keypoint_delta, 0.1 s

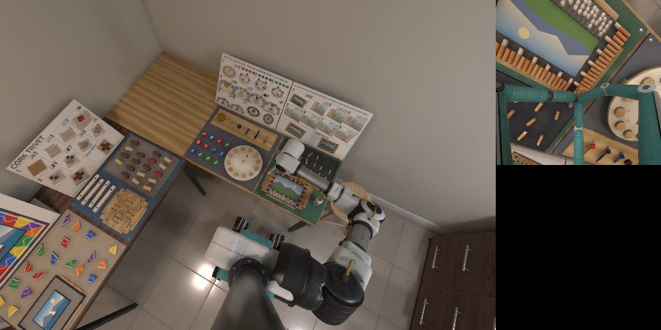R 153 1139 415, -11 99 6, -90 -13 41, 3, tips 0 -11 167, 5 4 167, -5 4 167. Camera 1179, 0 93 36, 100 0 0

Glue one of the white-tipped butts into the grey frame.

R476500432480498507489496505t500503499i496497497m504497497
